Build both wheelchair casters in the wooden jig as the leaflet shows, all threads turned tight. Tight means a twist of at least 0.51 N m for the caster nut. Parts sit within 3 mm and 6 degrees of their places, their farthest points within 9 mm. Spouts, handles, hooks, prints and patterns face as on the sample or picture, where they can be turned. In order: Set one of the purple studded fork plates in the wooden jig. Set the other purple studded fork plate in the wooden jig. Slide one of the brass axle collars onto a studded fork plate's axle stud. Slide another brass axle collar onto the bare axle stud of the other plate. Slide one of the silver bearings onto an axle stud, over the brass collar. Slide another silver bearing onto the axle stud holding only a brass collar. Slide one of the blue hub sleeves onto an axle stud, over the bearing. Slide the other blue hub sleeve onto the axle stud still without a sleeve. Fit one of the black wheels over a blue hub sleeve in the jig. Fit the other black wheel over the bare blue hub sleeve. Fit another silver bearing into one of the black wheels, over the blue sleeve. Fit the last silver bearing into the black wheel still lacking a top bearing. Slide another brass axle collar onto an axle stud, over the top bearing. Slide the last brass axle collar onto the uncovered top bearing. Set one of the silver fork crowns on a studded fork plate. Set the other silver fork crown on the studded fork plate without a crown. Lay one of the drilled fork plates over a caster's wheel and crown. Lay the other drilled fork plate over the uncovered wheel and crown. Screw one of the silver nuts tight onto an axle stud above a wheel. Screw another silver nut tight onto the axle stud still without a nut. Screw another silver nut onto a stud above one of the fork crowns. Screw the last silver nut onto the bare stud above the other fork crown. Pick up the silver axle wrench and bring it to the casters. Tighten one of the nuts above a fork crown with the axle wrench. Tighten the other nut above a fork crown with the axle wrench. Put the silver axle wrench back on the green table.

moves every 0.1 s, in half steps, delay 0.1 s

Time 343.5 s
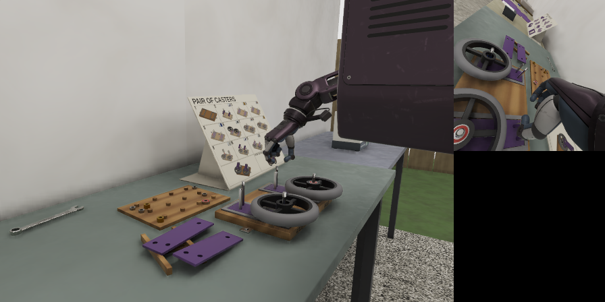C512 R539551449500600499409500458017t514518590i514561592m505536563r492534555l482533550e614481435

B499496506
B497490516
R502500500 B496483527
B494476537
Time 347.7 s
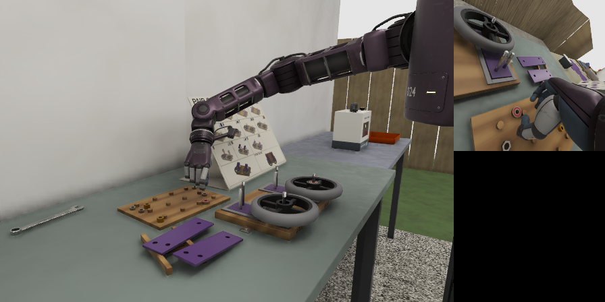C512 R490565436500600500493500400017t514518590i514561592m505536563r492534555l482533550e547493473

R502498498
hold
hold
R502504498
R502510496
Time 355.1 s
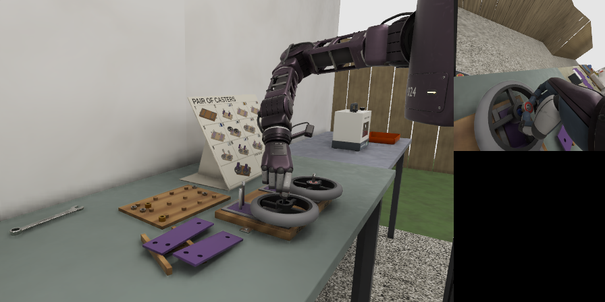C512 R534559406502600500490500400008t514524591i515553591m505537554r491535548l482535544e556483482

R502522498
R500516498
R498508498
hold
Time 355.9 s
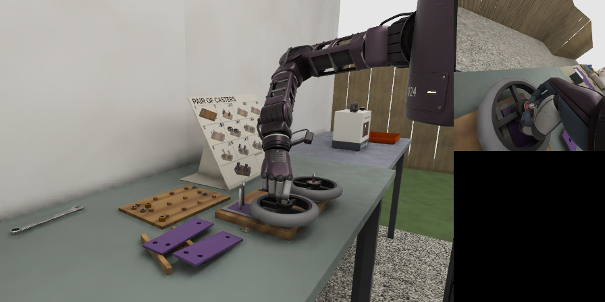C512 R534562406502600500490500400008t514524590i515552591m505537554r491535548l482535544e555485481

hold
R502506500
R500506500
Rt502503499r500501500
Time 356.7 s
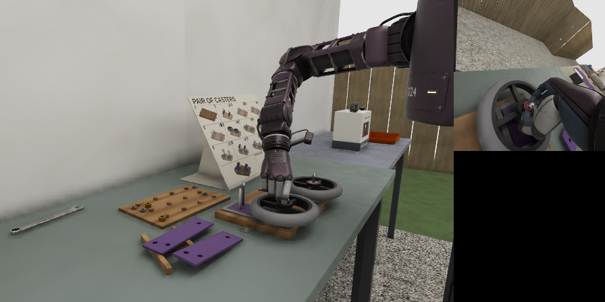C512 R534562406502600500490500400008t515524590i515552590m505537554r491536548l482535544e555485481

hold
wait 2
Rt500501500i500499500
Rt500499500i500501500
Rt500497500i500503500
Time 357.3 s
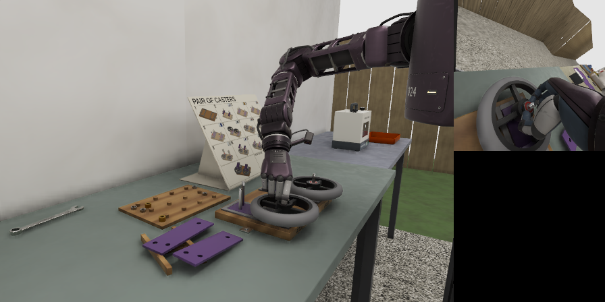C512 R534562406502600500490500400008t515524590i515553590m505537554r491536548l482535544e555485482

Rt499495500i499505500
Rt499495501
Rt500496501i499504501
Rt500496501i499504501
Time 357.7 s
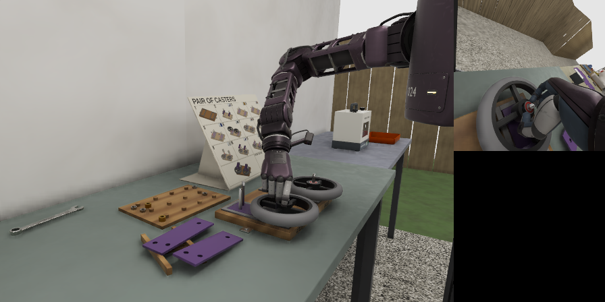C512 R534563405502600500490500400012t514521589i515555589m505537554r491536548l482535544e555485481

Ri499503502
Rt500497502i499504502
R502502498t500497502
R502498498
R500496500
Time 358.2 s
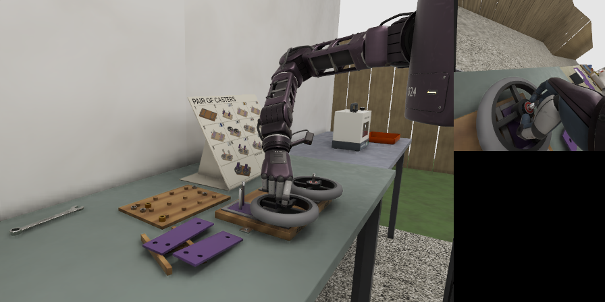C512 R534563405502600500490500400016t514519589i514558590m505537554r491536548l482535544e555485481

R500490500t501498501i500499500
R502488498
R502490498t500502500i500499500m500499503r500500502l500499502
Rm500500505l500498503
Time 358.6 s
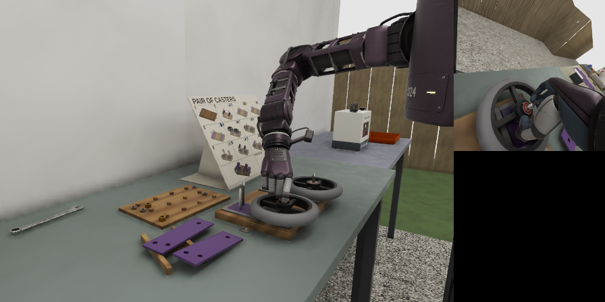C512 R534561406502600500490500400019t515516591i514559591m505537554r491536548l482535544e555484482

Ri500501500m500500505r500498503l501498503
Rm500500505r500499503l501498503
hold
Rr500500502
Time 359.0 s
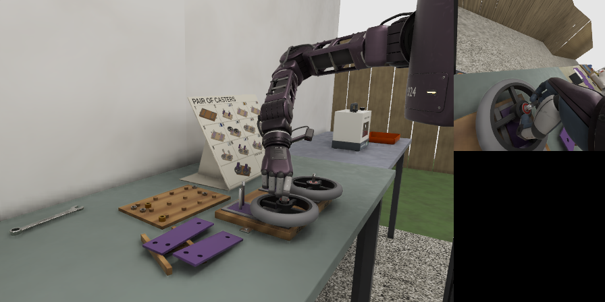C512 R534561406502600500490500400017t514519591i514560591m505537560r491534552l482533547e556484482

R502498498m500500501r500500502l500500501
R502496498500500502500m500500501
R504492500500500504500r500500502
Rl500501501
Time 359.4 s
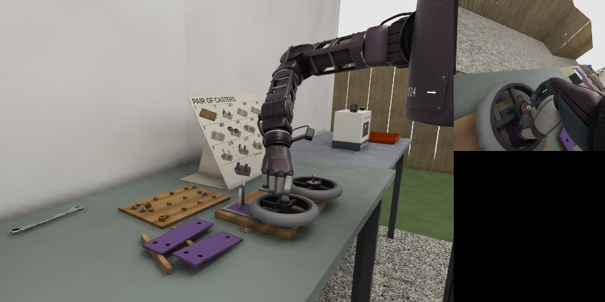C512 R534560406501600500490500400017t514519591i514560591m505537562r492534554l482532549e556484482

R502496500
hold
Rl500500501
hold
Rt500503500i500497500
Rt500505500i500495500
hold
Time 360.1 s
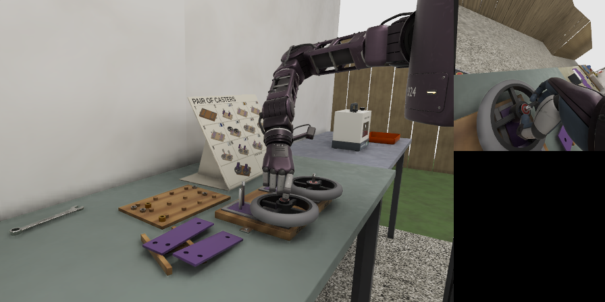C512 R535559406500600500490500400016t514519591i514559591m505537562r492534555l482533550e556484483

Ri500495500
Rt500502500i500496500
hold
Rt500499500i500499500
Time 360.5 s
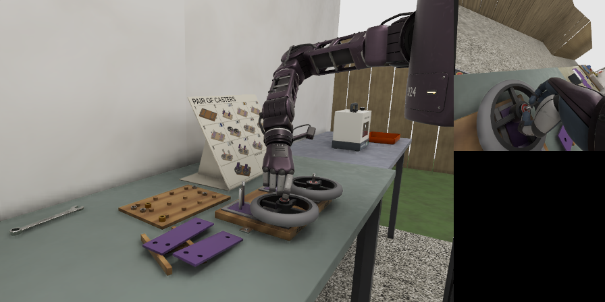C512 R535559406500600500490500400008t514524591i515553591m505537562r492534555l482533550e556484483

Rt500502499i501496499m500500498r500500498l501501498
Rt500500499i500499500m499500500r500499500l501500500
Rt500502499i500497499m500500499r500500499l500500499
Rt500501501i499502501m500500501r500500501l500500501
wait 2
Rt500501500
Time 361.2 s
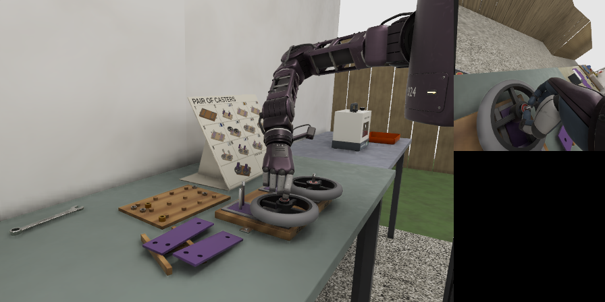C512 R535559406500600500490500400006t515526591i515552592m505537562r492534555l482533550e556484483

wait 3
R502502498
R502506498
R500508498
R500508498
R500508498
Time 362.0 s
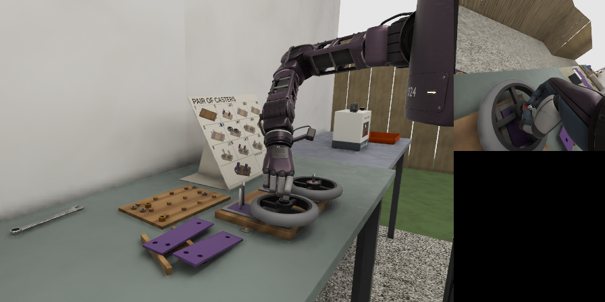C512 R535560406500600500490500400005t515527591i515552592m505537562r492534555l482533550e556484483

R502510498
R502512498
R500514500t500499501
R500516500t500498501i500501501
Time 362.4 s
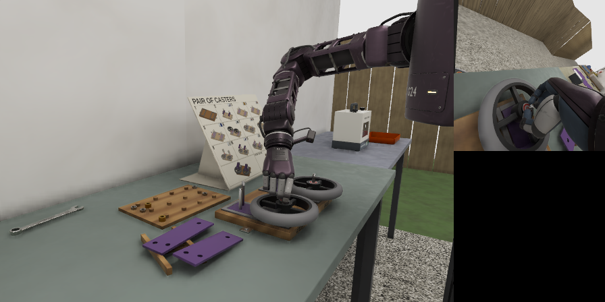C512 R535561406500600500490500400003t514528590i515552591m505537562r492534555l482533550e556485482

R500516500
R500514500t500497502
Ri499502502
R502510500
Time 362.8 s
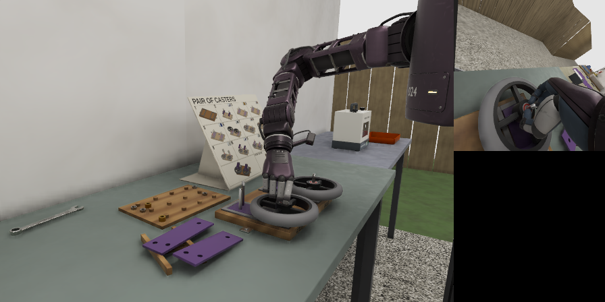C512 R535563406500600500490500400003t515528589i515551590m505537562r492534555l482533550e556486482

R502504500t500497503
R500496500i499503503
R500490500i499503503
R502488500
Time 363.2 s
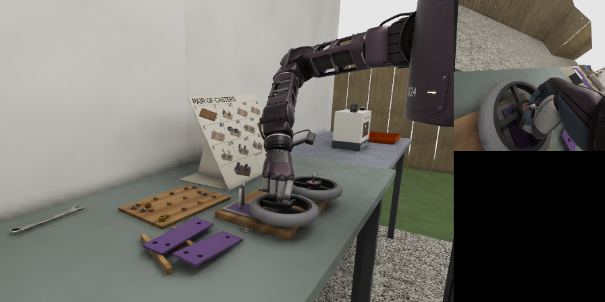C512 R535562406500600500490500400005t515527590i515552591m505537562r492534555l482533550e556485482

R502490498t500500499
Rt500501499i500499499
hold
hold
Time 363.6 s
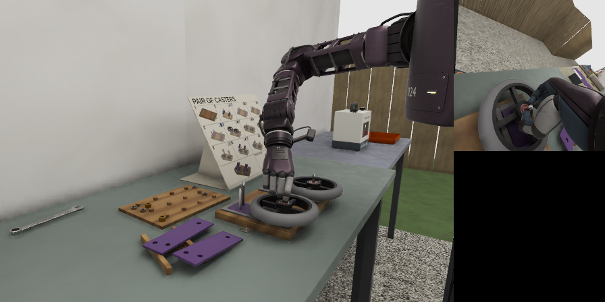C512 R535560406500600500490500400007t515526591i515553592m505537562r492534555l482533550e556485483

Ri500499499
hold
R500494498t500501500
R500488498
R502480498
R502478498
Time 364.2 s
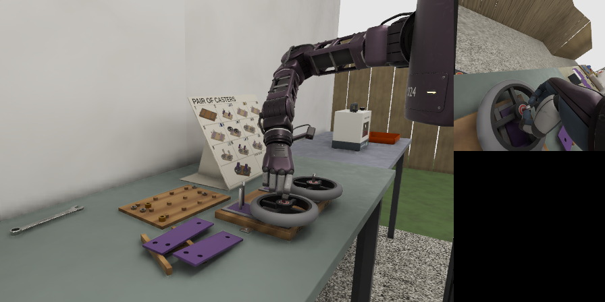C512 R535559406500600500490500400005t515526591i515553592m505537562r492534555l482533550e557484483

R502480498e502484504
R502486498
hold
hold
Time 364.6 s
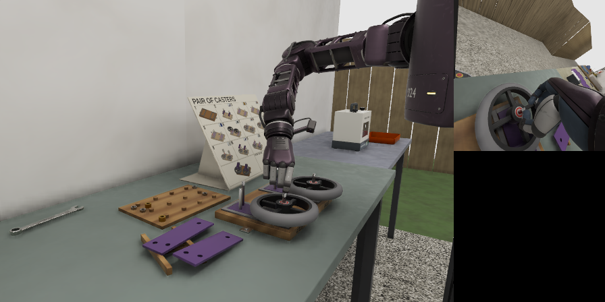C512 R535555406500600500490500400005t515527591i515553592m505537562r492534555l482533550e557481483

hold
R504500498t500504499i501495500
R508500497
R510504497t500504500i501495500
R512508497i500495500
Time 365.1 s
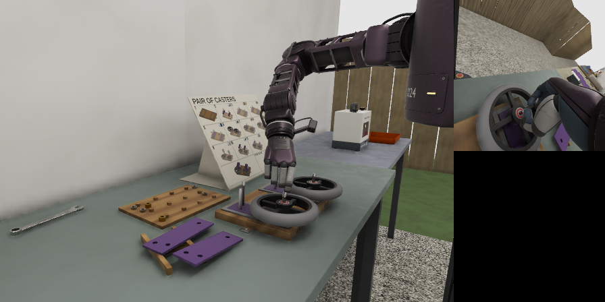C512 R536555406500600500490500400000t515530590i516549592m505537562r492534555l482533550e557481484

R508514497t500502500i500495500
R504518500t500503500i501495500
R502518498t500504500
R502518498t500504500i500498499
